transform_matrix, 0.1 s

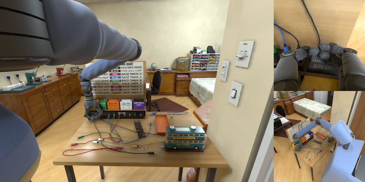R 810 -111 22, 7 -8 -99, 6 100 -8, 2, tips 0 -13 159, 15 9 161, -15 13 161. Base. Camera -121 -425 556, 95 -4 -31, -5 -100 -2
matrix: -0.996 0.057 0.068 0.810 0.051 0.995 -0.080 -0.111 -0.072 -0.076 -0.994 0.022; gripper: 0.002; thumb: 0.000 -0.013 0.159; index: 0.015 0.009 0.161; middle: -0.015 0.013 0.161
base: 0.000 0.000 0.000

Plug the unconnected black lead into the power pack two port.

matrix: -0.996 0.059 0.071 0.819 0.054 0.995 -0.078 -0.112 -0.075 -0.074 -0.994 0.025; gripper: 0.000; thumb: 0.000 0.002 0.149; index: 0.015 -0.002 0.153; middle: -0.015 -0.002 0.153
